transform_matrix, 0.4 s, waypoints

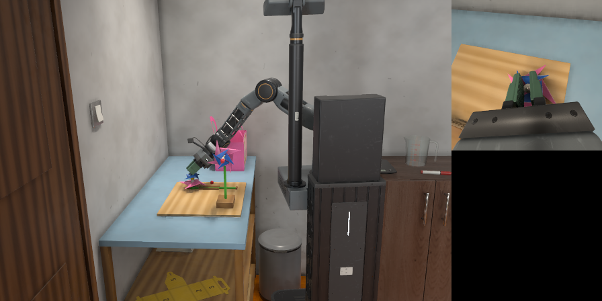R 248 586 104, -17 74 -65, 97 23 1, 14. Base. Camera -1595 467 700, 96 -2 -27, -3 -100 -3
matrix: -0.155 0.973 -0.173 0.248 0.629 0.232 0.742 0.586 0.762 0.006 -0.648 0.104; gripper: 0.014
base: 0.000 0.000 0.000

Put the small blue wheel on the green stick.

matrix: -0.155 0.973 -0.173 0.248 0.631 0.232 0.741 0.586 0.760 0.005 -0.649 0.103; gripper: 0.030
